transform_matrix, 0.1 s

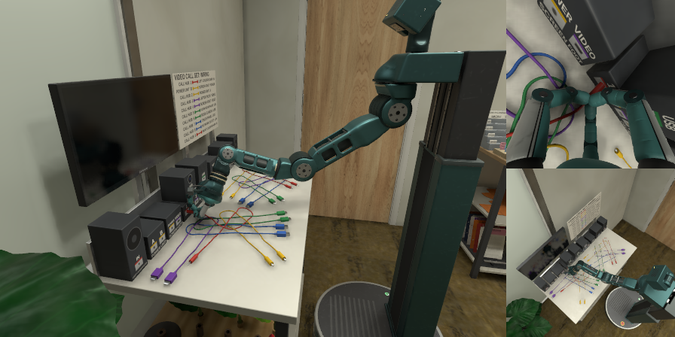R 719 196 31, 60 -3 -80, 35 -89 30, 0, tips 0 -10 137, 5 3 135, -9 5 138. Base. Camera 298 1028 535, 22 -91 -35, -97 -23 -1
matrix: 0.714 0.353 0.604 0.719 0.464 -0.886 -0.031 0.196 0.524 0.302 -0.796 0.031; gripper: 0.000; thumb: 0.000 -0.010 0.137; index: 0.005 0.003 0.135; middle: -0.009 0.005 0.138
base: 0.000 0.000 0.000

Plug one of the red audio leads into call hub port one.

matrix: 0.713 0.350 0.608 0.721 0.462 -0.886 -0.032 0.195 0.527 0.304 -0.793 0.031; thumb: 0.000 -0.010 0.133; index: 0.007 0.004 0.133; middle: -0.006 0.003 0.132
